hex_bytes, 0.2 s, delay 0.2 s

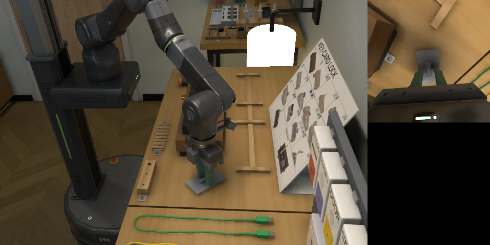R 6 700 754, 0 100 0, 56 0 -83, 28. Camera 721, -4 56 83, 100 8 0

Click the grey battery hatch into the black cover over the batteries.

7F88077E9800800800FFF
